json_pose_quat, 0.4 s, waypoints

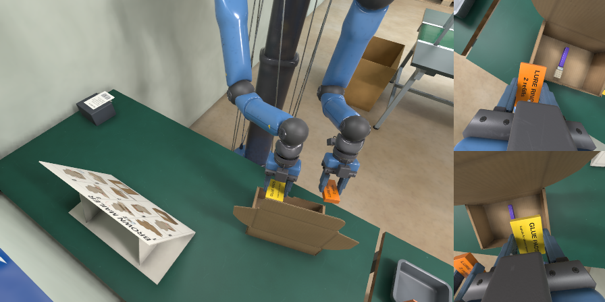R 514 28 170, 21 0 -98, -13 -99 -3, 53. L 465 212 151, 35 0 -94, 0 -100 0, 46. Base. Camera 934 -97 841, -63 -6 -78, -16 99 5
{"right": {"position": [0.514, 0.028, 0.170], "rotation": [0.009, -0.992, 0.067, -0.103], "gripper": 0.053}, "left": {"position": [0.465, 0.212, 0.151], "rotation": [0.002, -0.984, -0.001, -0.177], "gripper": 0.046}, "base": [0.000, 0.000, 0.000]}

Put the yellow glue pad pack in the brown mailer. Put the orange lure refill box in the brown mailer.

{"right": {"position": [0.546, 0.033, 0.074], "rotation": [0.001, -0.998, 0.063, 0.000], "gripper": 0.051}, "left": {"position": [0.466, 0.215, 0.150], "rotation": [0.000, -0.984, -0.001, -0.176], "gripper": 0.043}, "base": [0.001, 0.001, 0.001]}
